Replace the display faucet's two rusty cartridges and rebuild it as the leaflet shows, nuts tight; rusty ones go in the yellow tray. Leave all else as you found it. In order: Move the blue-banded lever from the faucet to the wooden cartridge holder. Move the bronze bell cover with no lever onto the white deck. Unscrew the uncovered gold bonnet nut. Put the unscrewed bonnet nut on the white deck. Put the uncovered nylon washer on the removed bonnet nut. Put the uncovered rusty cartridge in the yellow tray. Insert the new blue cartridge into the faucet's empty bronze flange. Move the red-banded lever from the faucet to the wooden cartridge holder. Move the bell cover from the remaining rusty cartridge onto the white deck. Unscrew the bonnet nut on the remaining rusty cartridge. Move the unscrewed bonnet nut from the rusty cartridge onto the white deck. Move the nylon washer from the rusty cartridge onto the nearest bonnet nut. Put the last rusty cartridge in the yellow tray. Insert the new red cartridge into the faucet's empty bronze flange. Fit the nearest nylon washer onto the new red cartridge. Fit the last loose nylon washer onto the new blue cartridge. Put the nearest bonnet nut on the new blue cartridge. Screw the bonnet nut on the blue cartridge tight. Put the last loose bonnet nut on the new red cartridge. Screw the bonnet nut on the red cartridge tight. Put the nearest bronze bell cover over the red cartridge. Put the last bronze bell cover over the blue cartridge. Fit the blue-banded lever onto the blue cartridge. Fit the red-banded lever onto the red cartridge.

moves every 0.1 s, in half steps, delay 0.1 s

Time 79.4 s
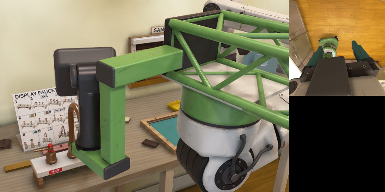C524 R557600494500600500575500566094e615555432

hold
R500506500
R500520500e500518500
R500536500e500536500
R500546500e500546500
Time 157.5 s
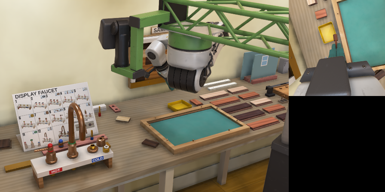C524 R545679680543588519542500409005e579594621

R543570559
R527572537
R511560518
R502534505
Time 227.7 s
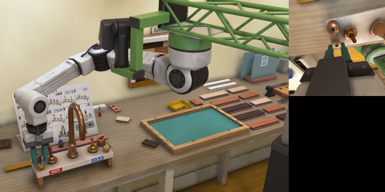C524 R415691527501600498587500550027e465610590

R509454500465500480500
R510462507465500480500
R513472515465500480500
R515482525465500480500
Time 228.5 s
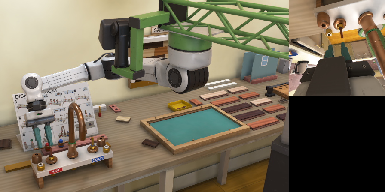C524 R420678533529581449587500550027e477624600

R512514517469500481495
R507526508481500489500
R503532503494498495500
R500532500
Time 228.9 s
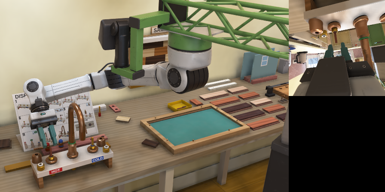C524 R422681537537564433587501549026e480634599

R501530498
hold
R500506500
R500500500
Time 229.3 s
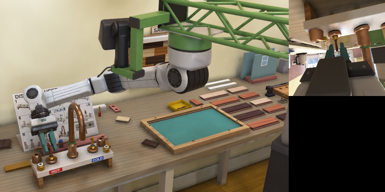C524 R422686537539564433587500550022e479637598

R500500500500500500478
hold
hold
hold
hold
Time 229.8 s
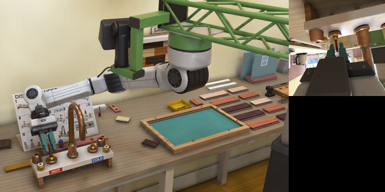C524 R422686537539564433587500550013e479637597

hold
hold
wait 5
R500486500
R500472500
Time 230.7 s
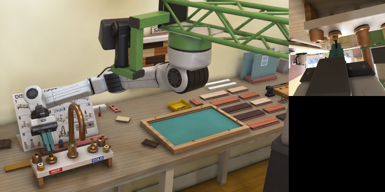C524 R422686537539564433587500550005e479637597

R500456500
R499444502499502502500
R494432508506512505500
R487434518516522508500
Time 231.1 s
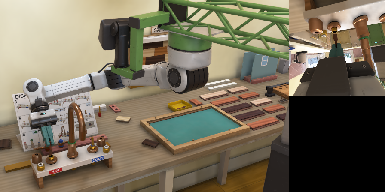C524 R422678538537565434587501549005e479634599

R476452542521528507500
R471474564523530508500
R482492578523532508500
R501500584525532507500
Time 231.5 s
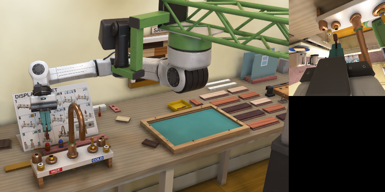C524 R417669548519577439595500530005e484624607

R524504586524530505500
R539504584525530503500
R550504582525530503500
R559502582526530501500
